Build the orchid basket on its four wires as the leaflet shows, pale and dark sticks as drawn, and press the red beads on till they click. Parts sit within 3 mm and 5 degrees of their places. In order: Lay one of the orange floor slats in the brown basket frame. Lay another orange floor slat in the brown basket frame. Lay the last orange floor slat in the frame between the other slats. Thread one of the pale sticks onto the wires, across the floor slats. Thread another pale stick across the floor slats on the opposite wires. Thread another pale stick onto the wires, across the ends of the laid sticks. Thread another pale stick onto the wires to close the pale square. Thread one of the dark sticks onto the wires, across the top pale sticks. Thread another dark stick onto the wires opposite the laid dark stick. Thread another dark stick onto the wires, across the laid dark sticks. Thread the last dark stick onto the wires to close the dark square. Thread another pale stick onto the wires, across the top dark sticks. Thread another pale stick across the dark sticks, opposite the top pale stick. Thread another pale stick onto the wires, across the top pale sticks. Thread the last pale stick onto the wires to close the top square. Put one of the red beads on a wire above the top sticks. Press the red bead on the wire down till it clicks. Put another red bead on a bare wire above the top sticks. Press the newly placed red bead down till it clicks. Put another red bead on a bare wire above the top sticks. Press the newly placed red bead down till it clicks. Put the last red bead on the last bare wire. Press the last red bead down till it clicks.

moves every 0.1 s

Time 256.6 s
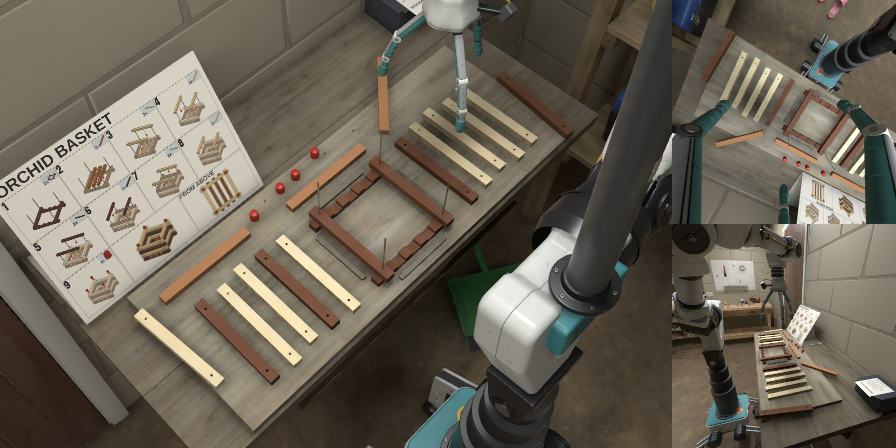C559 R540743465500600500430500429175t500404700i583548700m417548700e629672471

R500499498
R495502500t500506500i495497500m505497500
R486508502t500512500i490494500m510494500
R484509503t500511500i490494500m510494500
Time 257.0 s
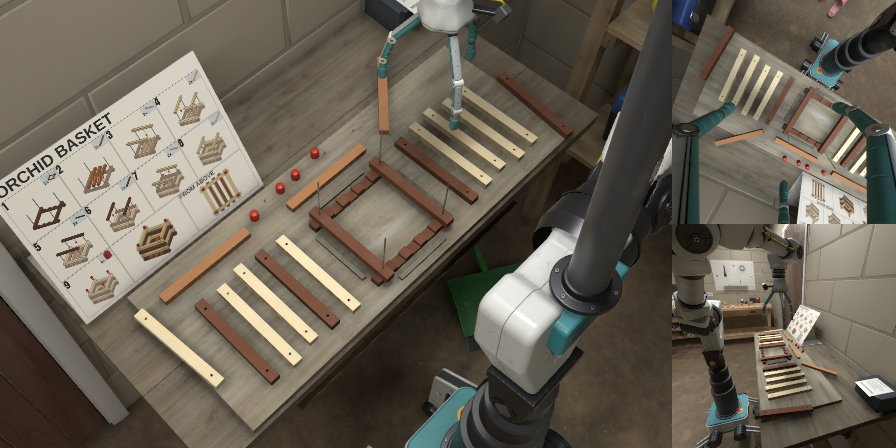C559 R537745466500600500430500429160t500414700i575543700m425543700e627671471

R489506502t500511500i491495500m509495500
Rt500511500i490495500m510495500
Rt500511500i491495500m509495500
Rt500511500i491495500m509495500
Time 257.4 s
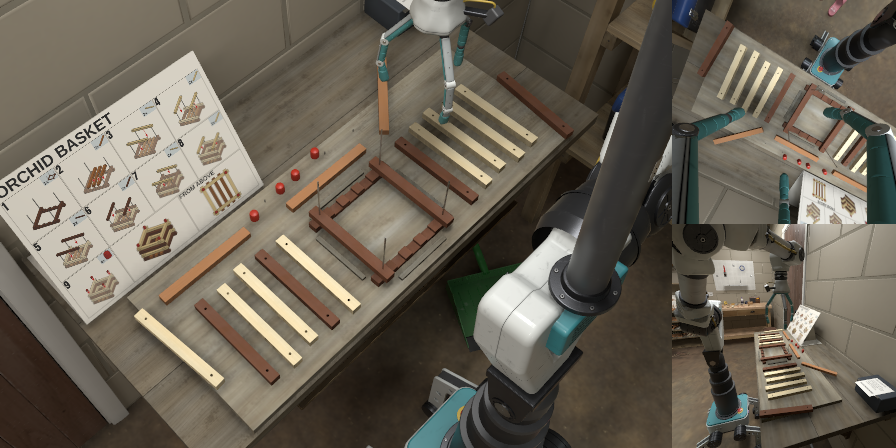C559 R536746467500600500430500429132t500428700i563536700m437536700e624671472

Rt500511500i491494500m509494500
Rt500511500i491494500m509494500
Rt500511500i490494500m510494500
R500498497t500511500i490495500m510495500
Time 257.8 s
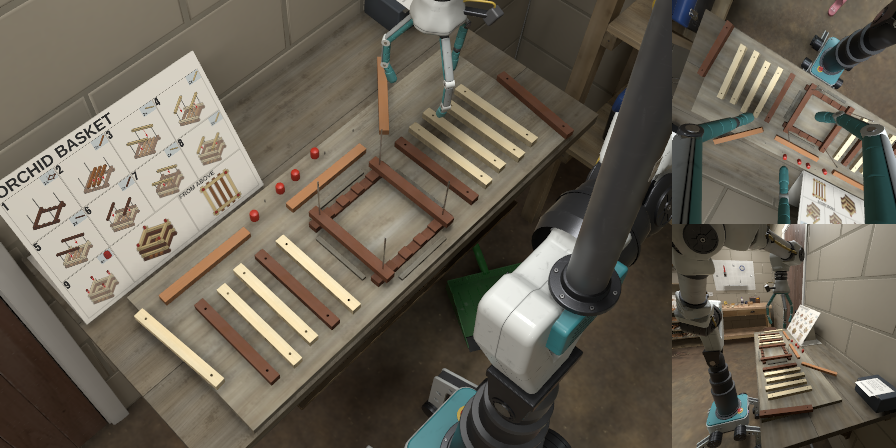C559 R536746467500600500430500429102t500444700i550529700m450529700e624671472

R500498496t500511500i490495500m510495500
Rt500512500i490494500m510494500
Rt500512500i490494500m510494500
Rt500512500i490494500m510494500
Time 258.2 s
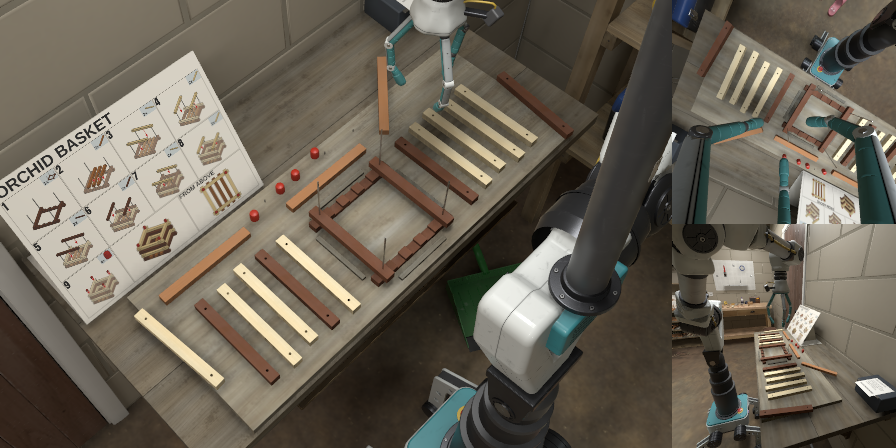C559 R536746466500600500430500429071t500460700i537521700m463521700e624671472

Rt500512500i489494500m511494500
Rt500511500i489494500m511494500
Rt500506500i495497500m505497500
Rt500503500i495497500m505497500
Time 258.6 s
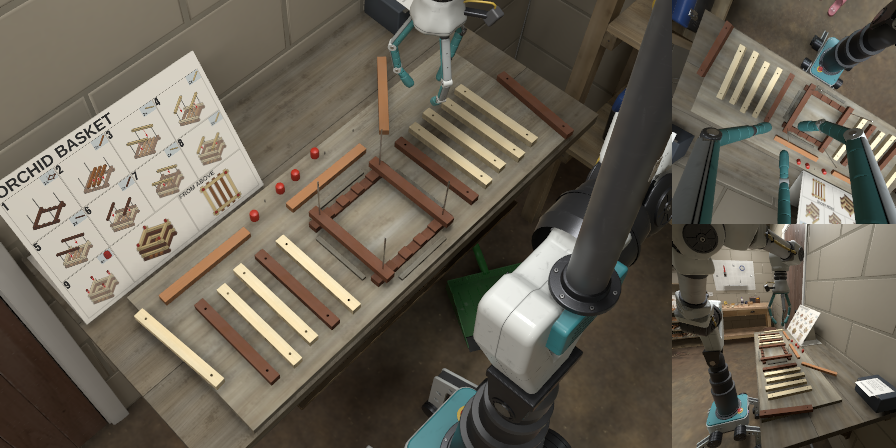C559 R536746466500600500430500429047t500472700i526515700m474515700e624671472

Rt500507498i491495498m509495498
R501498500t500501500i498499500m502499500
R504498503500501501500t500498500
R508497507500503501500
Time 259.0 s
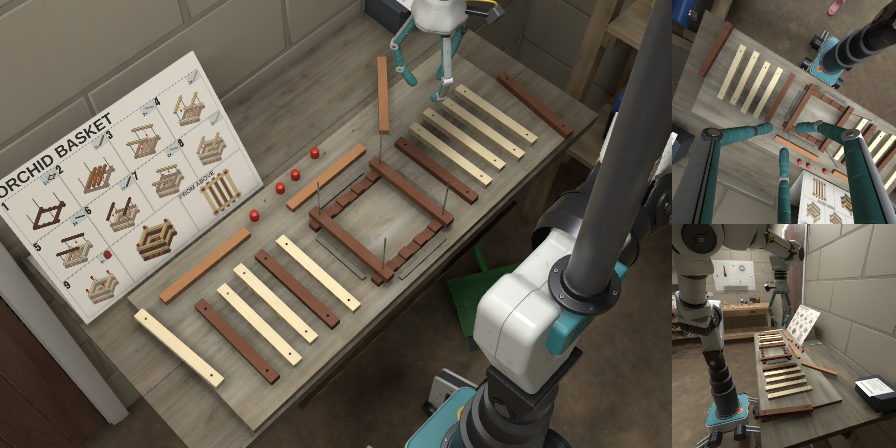C559 R536746467499600500429499430041t500473699i523514700m477514700e625671472

R512496510500504502500
R515496513500505502500e522508499
R519496516499506503500e526509498
R523497518498507503500e530512497
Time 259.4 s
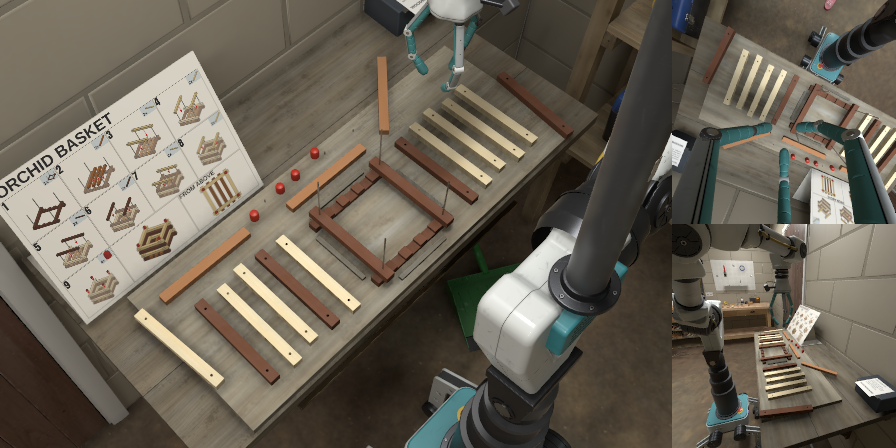C559 R542745472496600499424496435042t500472699i524514700m476514700e632673471

R526497520498507504500e534516498
R529499520497508504500e537521498
R531501520496508505500e539525498
R533505519495508505500e540530499
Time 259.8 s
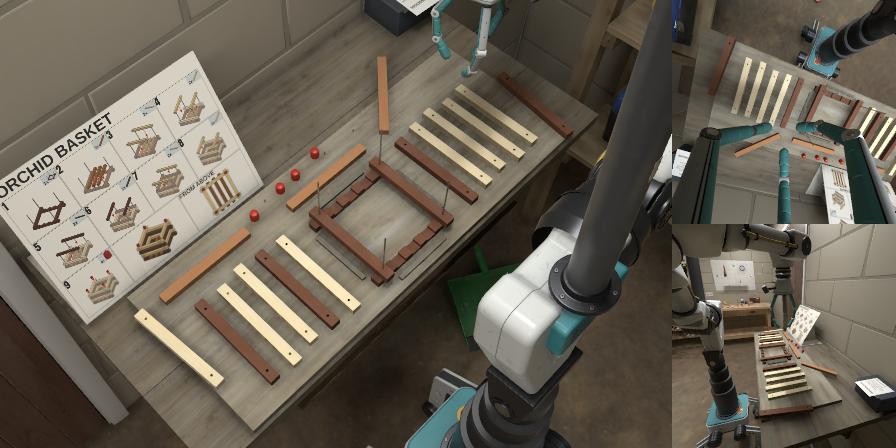C559 R552745480490599494419489443042t500472699i524514700m476514700e645680470

R533508518494507506500e540534499
R532512515493507506500e539539500
R530516512492506507500e537546501
R526521509491504507500e534550502
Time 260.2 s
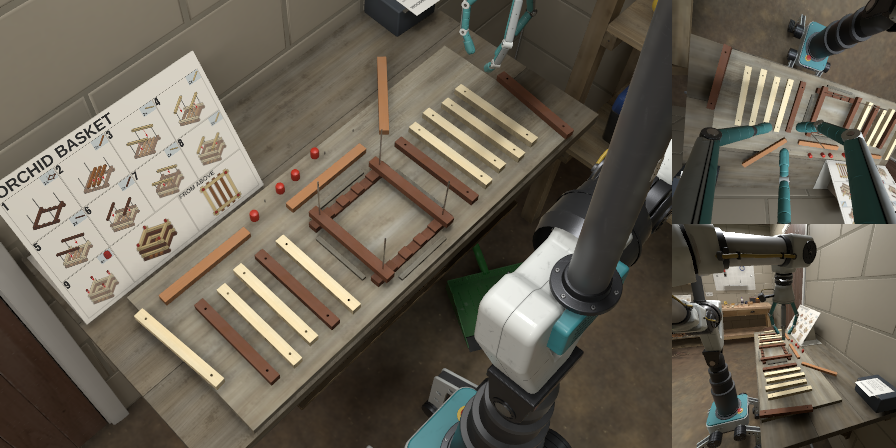C559 R563750486480597486416476451042t500472699i524514700m476514700e659693470

R521525505490502508500e529555504
R514528501489500508500e522558507
R507530496488498508500e516561509
R499532492488496508500e507563512
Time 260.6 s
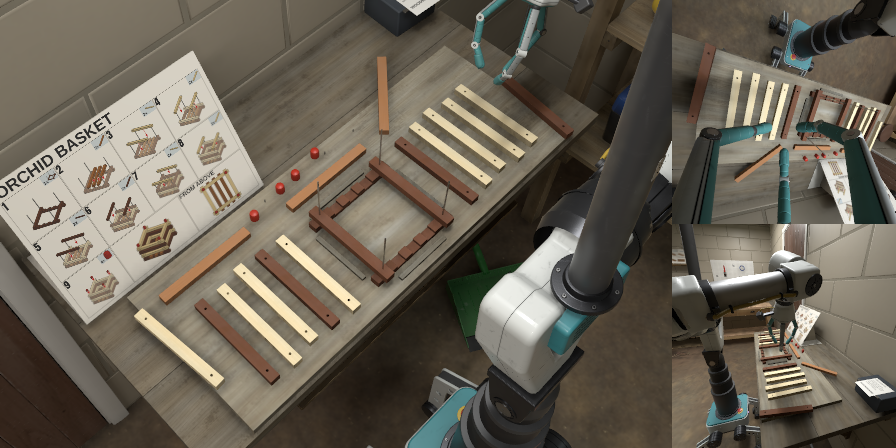C559 R567760485470591472420460456042t500472699i524514700m476514700e668713472

R491531489489493508500e499564515
R484528488491491508500e491561518
R478524489493490507500e484556519
R474521490496489506500e477548519
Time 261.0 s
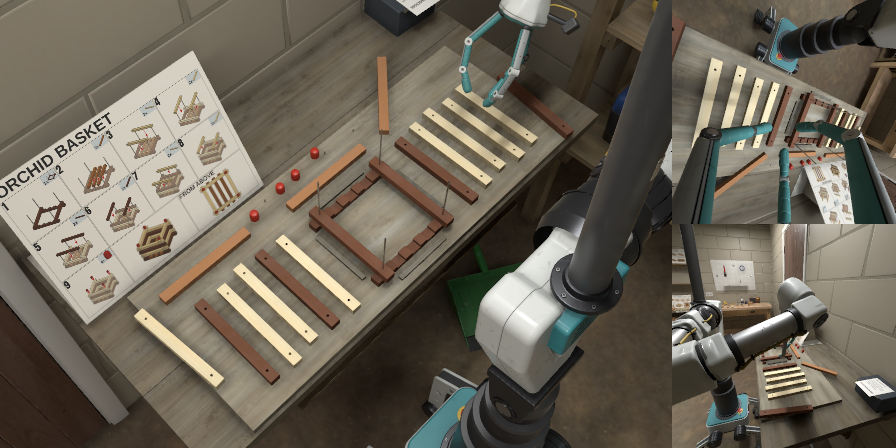C559 R562770481465584459429448453042t500472699i524514700m476514700e666735478

R469516492499487506500e470539521
R467512494501487505500e466531521
R466507496503487504500e463524521
R464503497505487504500e462516520
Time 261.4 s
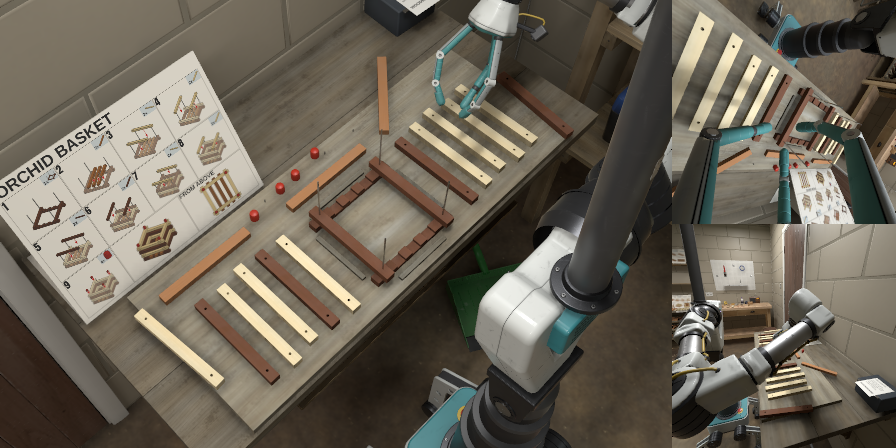C559 R550775479468583454441444441042t500472699i524514700m476514700e653749486

R463501496507486503500e459510520
R462498496508486502500e456503520
R463496494509485501500e454497519
R463494493510485500500e455493517
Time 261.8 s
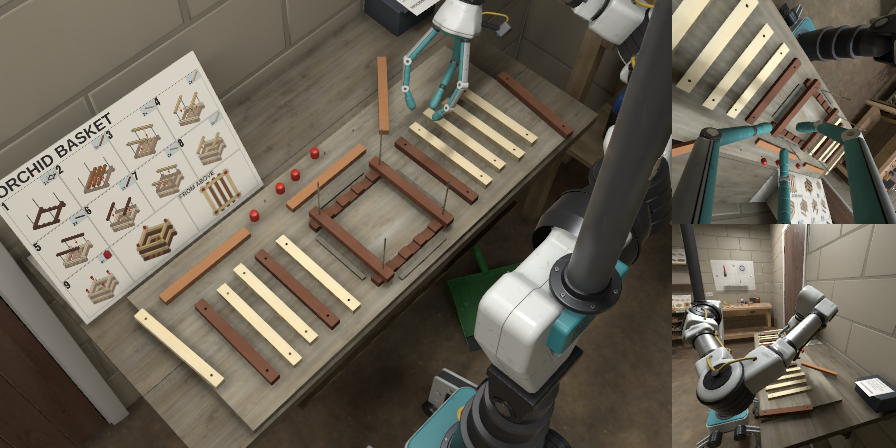C559 R537775478474586457455450427042t500472699i524514700m476514700e636751494

R464492491511485499500e455488515
R465491490512486499500e455484513
R467490489512487498500e457480511
R470489490513487497500e460477508
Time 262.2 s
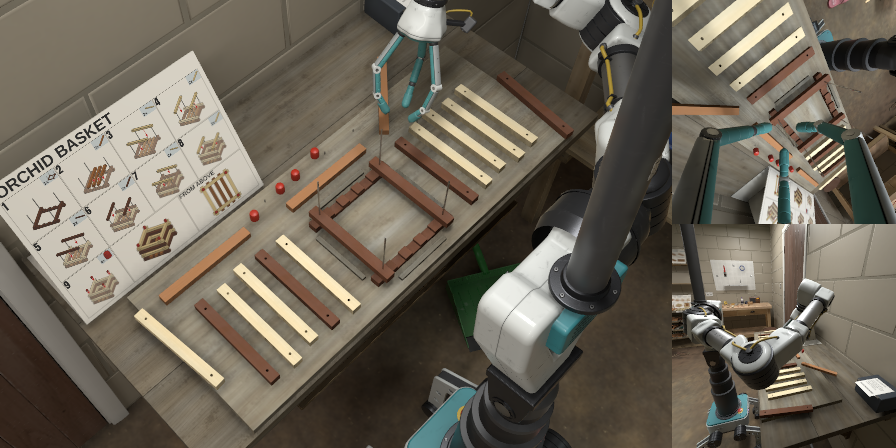C559 R525773476483592466468462413042t500472699i524514700m476514700e618746499

R473488491513488497500e462475506
R476487491513489497500e464473503
R479488492512490496500e470474502
R481487493512491496500e472474500
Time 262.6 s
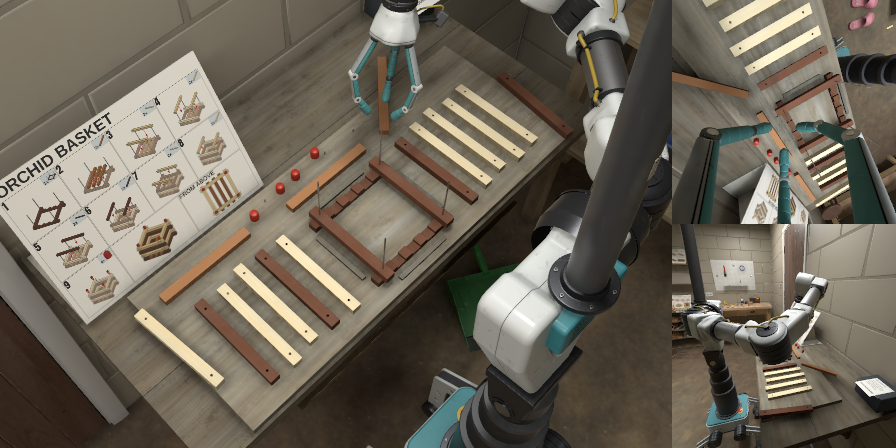C559 R517769474492597479480477405042t500472699i524514700m476514700e604736500

R484488494512492496500e474473498
R485488495511493497500e477474497
R488489496510494497500e483478497
R490491497509495498500e486482497
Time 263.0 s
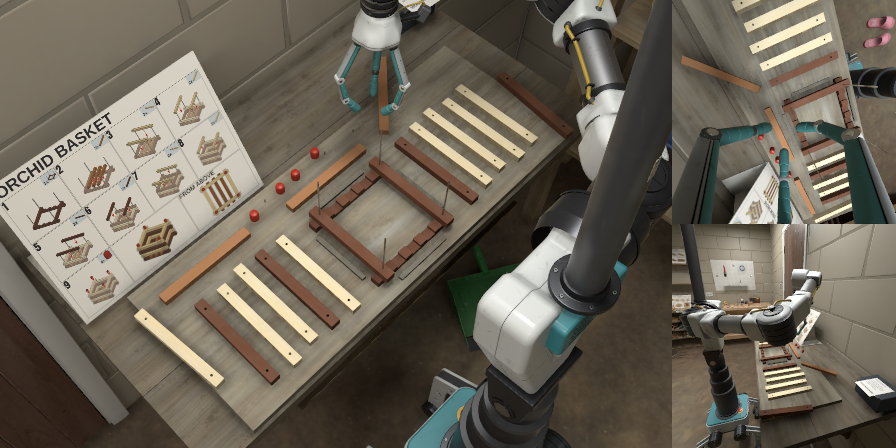C559 R512766474497600491487491401042t500472699i524514700m476514700e595726499

R492491498508496498500e488485497
R494492497507497498500e491486497
R496493497505498498500e494491498
R497495498503498499500e498494499
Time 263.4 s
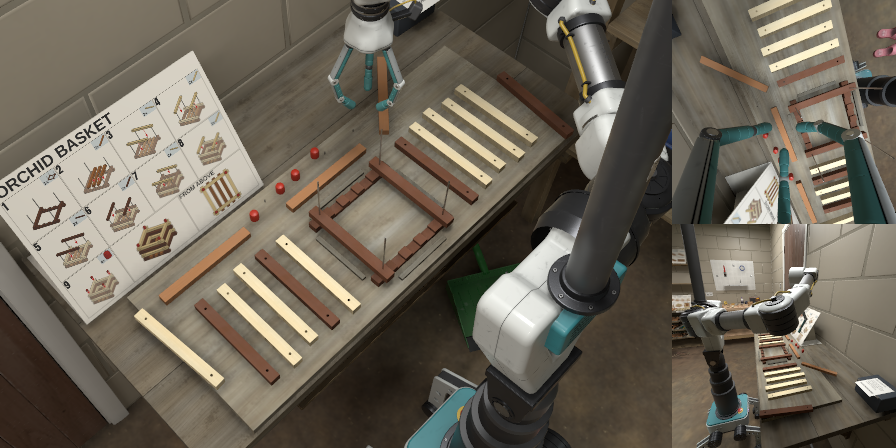C559 R510763474500600499491499400042t500472699i524514700m476514700e590721498

hold
hold
hold
hold
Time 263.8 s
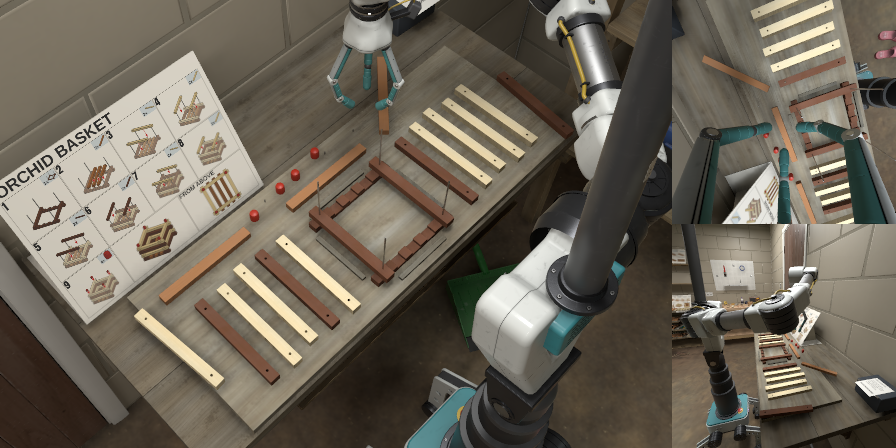C559 R510763474500600500492500400042t500472699i524514700m476514700e590720498

hold
hold
B498505500
B495517500
B491533500
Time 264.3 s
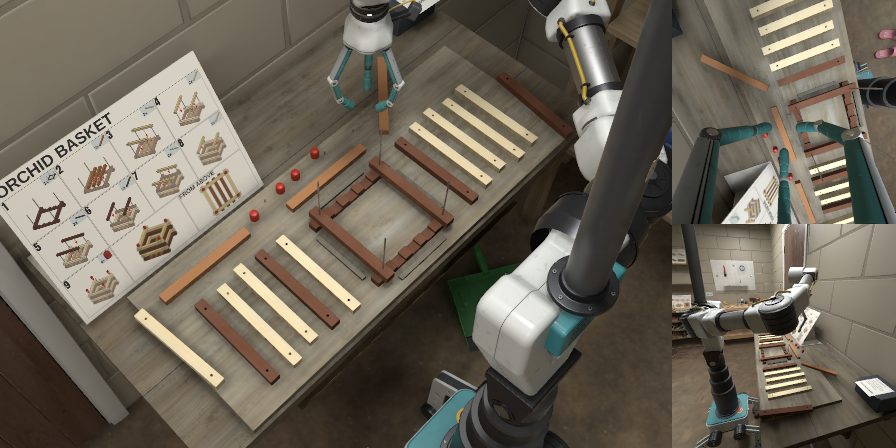C559 R510763473500600499492499400042t500472699i524514700m476514700e588720495

B487544500
B486548500
B488542500
B491528500
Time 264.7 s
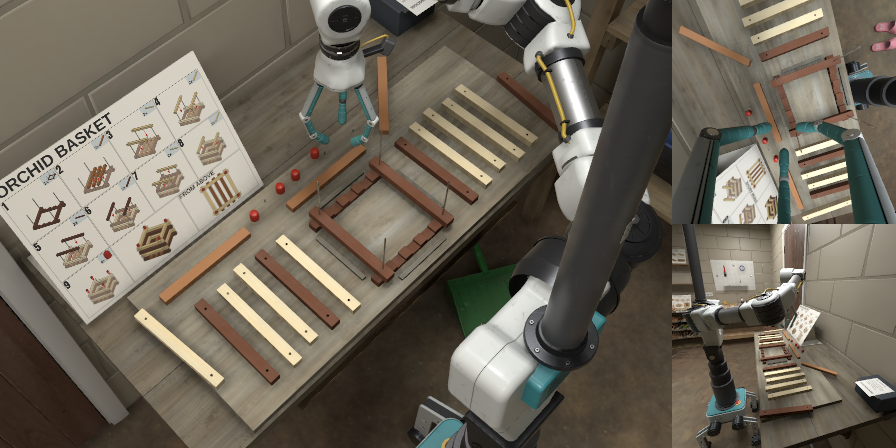C559 R497762451500600500492500400042t500472699i524514700m476514700e576719477

B496511500
hold
hold
hold
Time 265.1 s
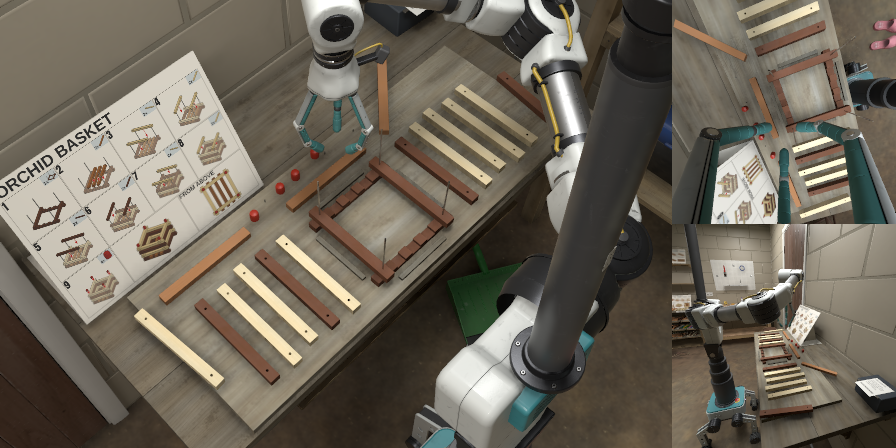C559 R498763451500600500492500400042t500472699i524514700m476514700e579720475

hold
hold
hold
hold
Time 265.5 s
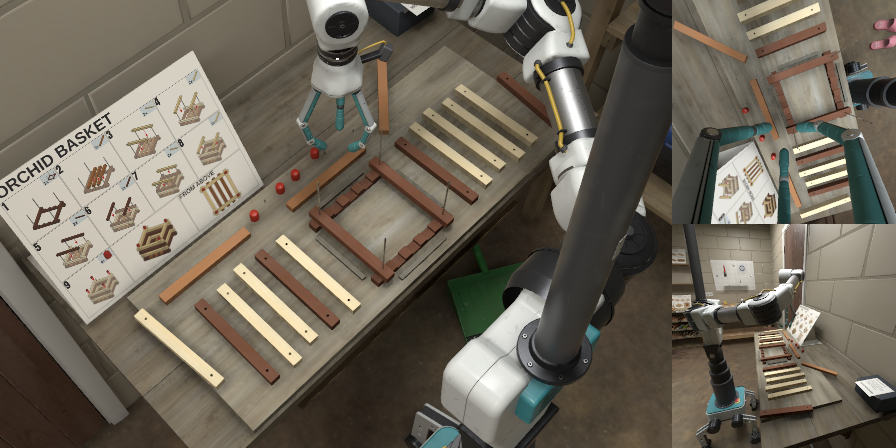C559 R498763451500600499492499400042t500472699i524514700m476514700e577720475

hold
hold
hold
hold
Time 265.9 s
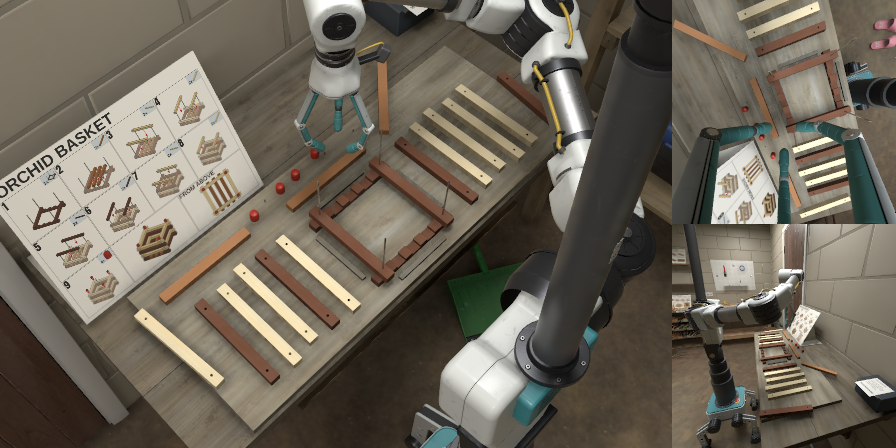C559 R497763451500600500492500400042t500472699i524514700m476514700e577720475

hold
hold
R500500498e502500500
Re503499500
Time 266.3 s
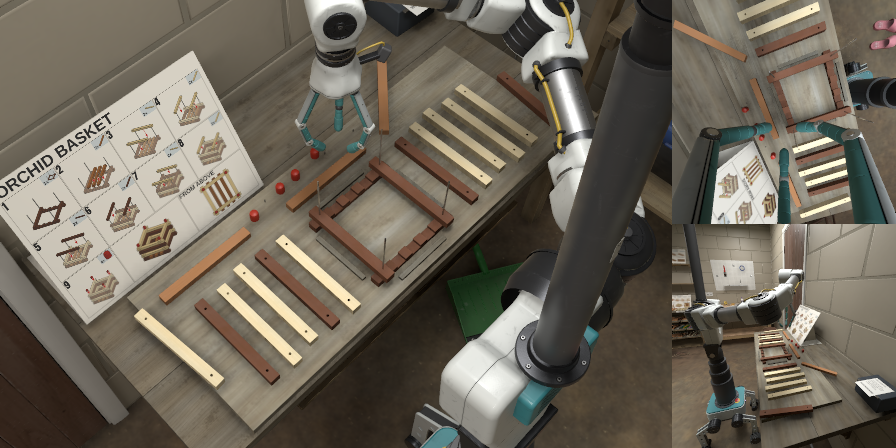C559 R497763451500600500492500400042t500472699i524514700m476514700e577720475

Re504496499
hold
Re506492499
Re506490498
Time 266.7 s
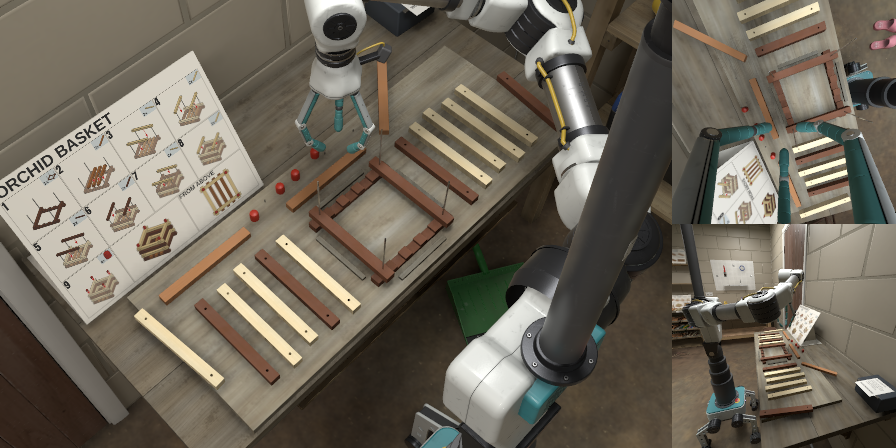C559 R497763451500600500492500400042t500472699i524514700m476514700e578718474

Re507488498
R500499498e506489498
hold
Re506490499
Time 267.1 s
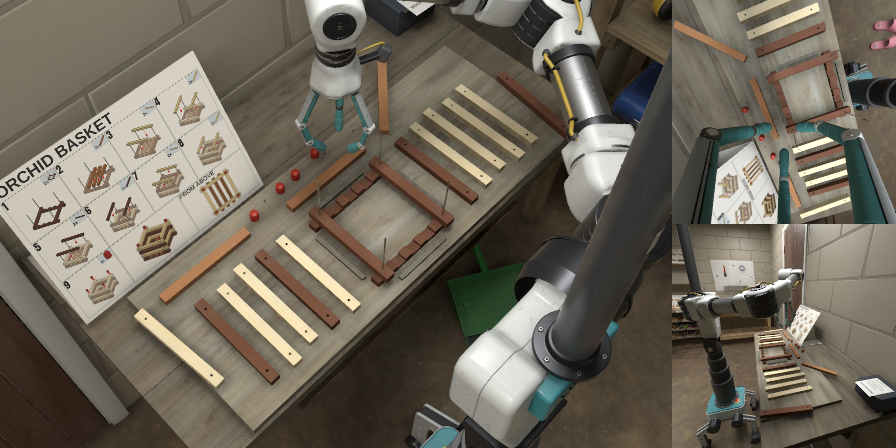C559 R498763451500600500492500400042t500472699i524514700m476514700e580713474

Re507488499
Re506484498
Re506485498
Re507485499
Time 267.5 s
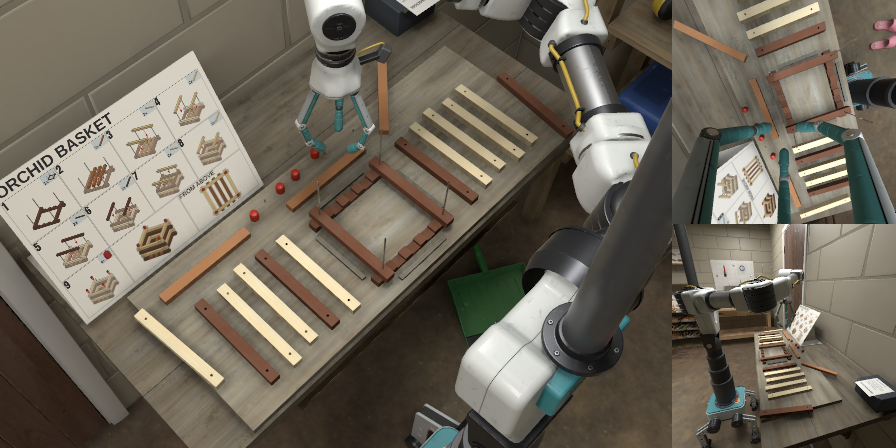C559 R497763451500600500492500400042t500472699i524514700m476514700e581708473

Re506486499
Re506486499
Re505485499
Re505485499
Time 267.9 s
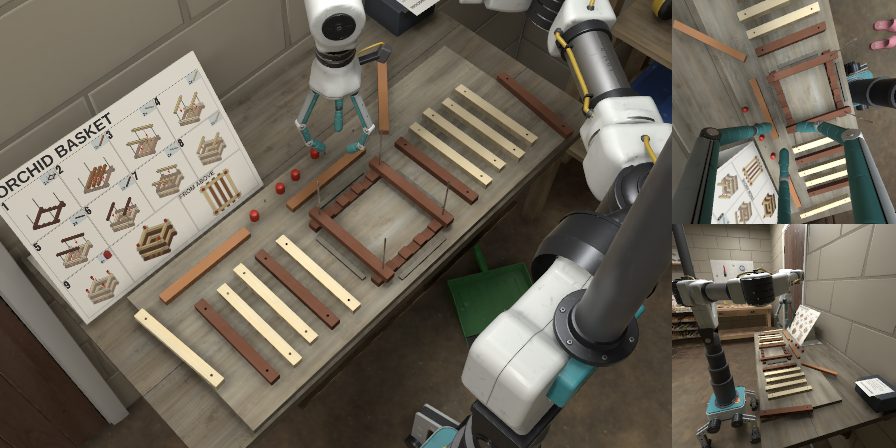C559 R497763451500600500492500400042t500472699i524514700m476514700e582702473

Re504486499
R500498498
R500498498e504491500
Re504492500
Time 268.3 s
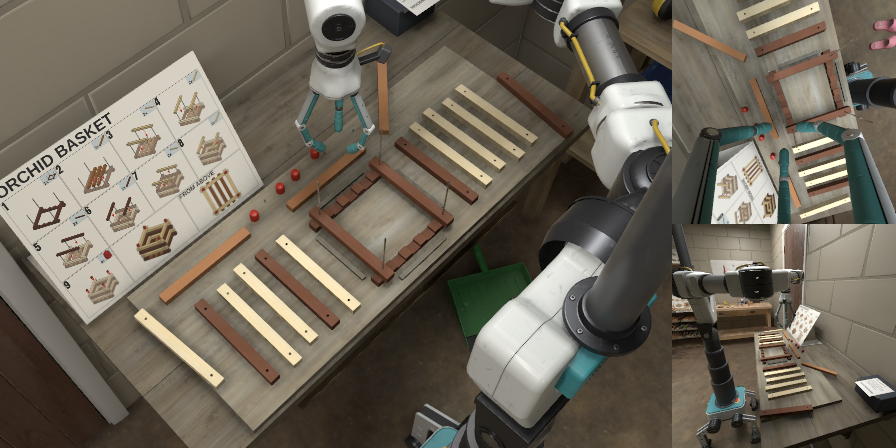C559 R497763451500600500492500400042t500472699i524514700m476514700e583698472

hold
R500498498e503494500
Re502497500
hold
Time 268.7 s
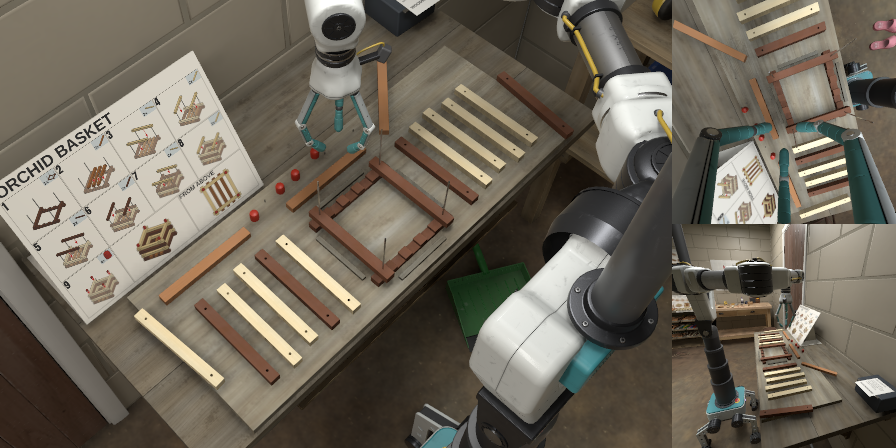C559 R497763451500600500492500400042t500472699i524514700m476514700e583696472

hold
hold
R500495500
R499493501500498500500
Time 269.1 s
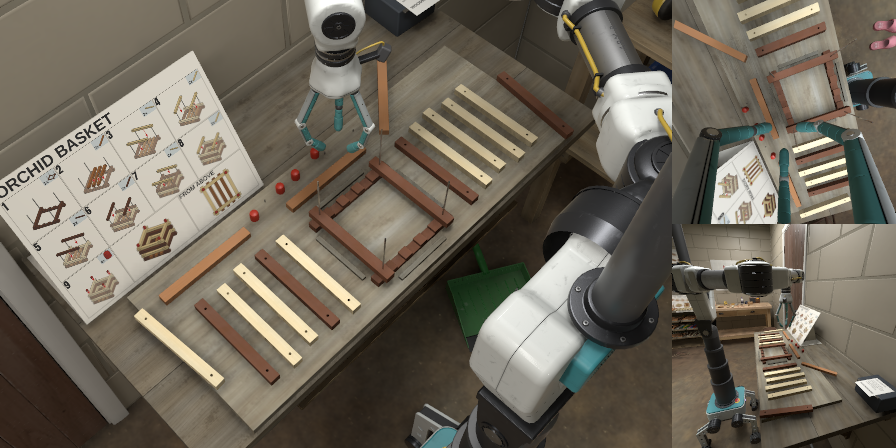C559 R497762451500600500492500400042t500472699i524514700m476514700e583695472

R498498505500495500500
R496508508500491500500
R495522513500484500500
R494534515501476500500
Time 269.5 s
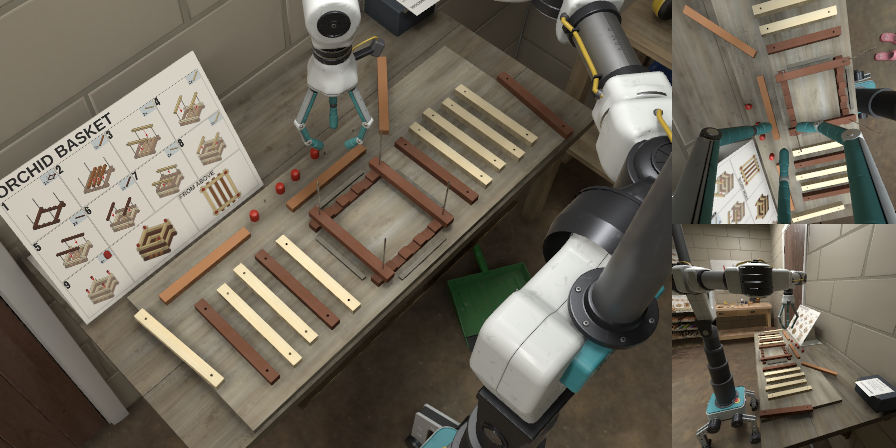C559 R496767455500600499506499400042t500472699i524514700m476514700e583697472

R494543517501470500500
R493548517501465501500
R494552516500464501500
R495553513500464501500
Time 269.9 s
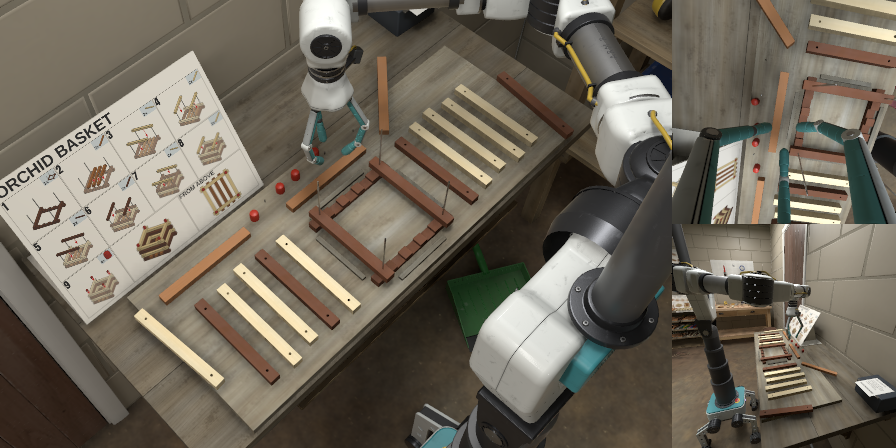C559 R493785461500600499547499412042t500472699i524514700m476514700e582704472

R497549508501468500500
R498543505501474500500e496516497
R499532501501484501500e498511498
R500522500
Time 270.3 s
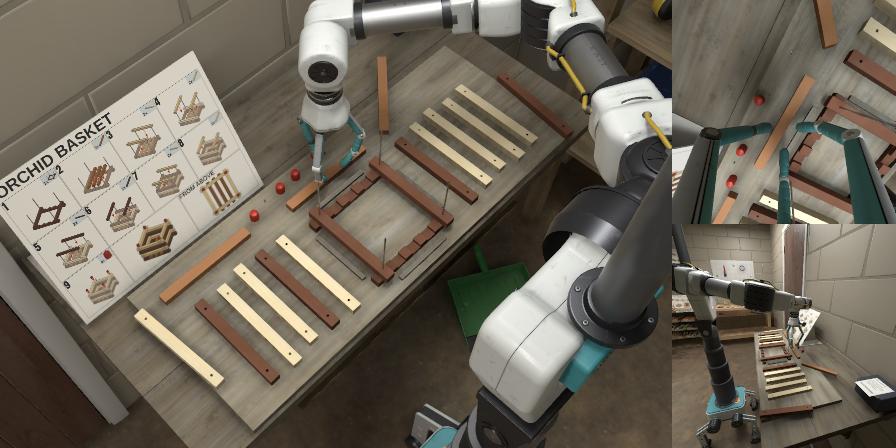C559 R493800463500600500570500429042t500472699i524514700m476514700e580710470

R500511499
hold
R500500498500500500500
R500499498
hold
